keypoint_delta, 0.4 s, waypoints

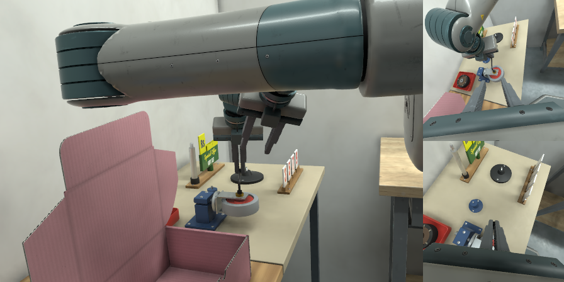R 51 356 1085, 1 90 43, 99 4 -11, 5. L 82 238 882, -19 75 64, 96 27 -2, 44. Base. Camera 494, -2 24 97, 100 8 0

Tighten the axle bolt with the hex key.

R495501506477502489507502494 L498501501501499500501499500 B500500501
